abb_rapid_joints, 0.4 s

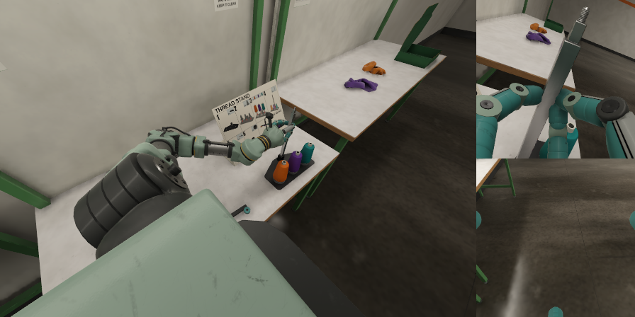R joints 53 108 -47 133 -145 40 -7, 461 -471 491, 94 -3 -34, -20 -86 -47, 142, tips 0 -82 147, 71 41 147, -71 41 147. L joints 22 57 -48 108 -30 -48 -106, 603 354 243, 100 1 -4, 3 -63 77, 6, tips 0 7 146, 15 -13 146, -6 -1 143. Torso joints 441. Base. Head 50 50. Camera 73 59 712, 41 49 -77, 77 -64 0
T_ROB_R: MoveAbsJ [52.7,108.2,-47.2,132.9,-145.1,40.3,-6.8], vmax, fine, tool0;
T_ROB_R: g_MoveTo 142.1;
T_ROB_R: Set_thumb [0.0,-81.9,146.7];
T_ROB_R: Set_index [70.7,40.8,146.7];
T_ROB_R: Set_middle [-70.7,40.8,146.7];
T_ROB_L: MoveAbsJ [22.4,57.1,-48.0,107.8,-30.4,-47.8,-105.5], vmax, fine, tool0;
T_ROB_L: g_MoveTo 5.9;
T_ROB_L: Set_thumb [0.0,6.9,145.6];
T_ROB_L: Set_index [14.8,-12.9,146.3];
T_ROB_L: Set_middle [-6.3,-0.7,142.6];
Set_torso [440.5];
Set_base [0.0,0.0,0.0];
Set_head [50.0,50.0];

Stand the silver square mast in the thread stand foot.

T_ROB_R: Set_thumb [0.0,-81.8,146.7];
T_ROB_L: MoveAbsJ [21.6,56.4,-47.8,106.7,-32.4,-47.3,-104.4], vmax, fine, tool0;
T_ROB_L: g_MoveTo 11.7;
T_ROB_L: Set_thumb [0.0,-13.1,132.6];
T_ROB_L: Set_index [-10.7,7.4,127.4];
T_ROB_L: Set_middle [14.1,8.2,127.8];
Set_base [-0.1,0.0,0.0];
